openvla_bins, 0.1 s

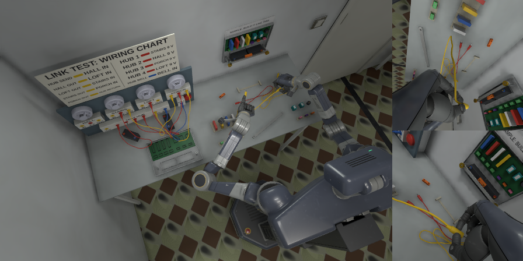R 473 -234 1403, 3 35 94, -66 -69 28, 0, tips 18 35 106, 19 55 108, 6 45 63, -10 43 56, -22 42 50. L 252 -165 1280, 16 -92 36, -28 -39 -88, 0, tips 14 -38 125, 17 -54 126, 6 -44 67, -10 -42 60, -22 -40 54. Base. Camera 1474, -3 -36 -93

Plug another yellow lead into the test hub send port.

114 127 119 126 128 120 1 128 128 128 128 128 128 128 128 128 128 128 128 128 128 128 109 131 128 129 124 118 0 128 128 128 128 128 128 128 128 128 128 128 128 128 128 128 128 128 128
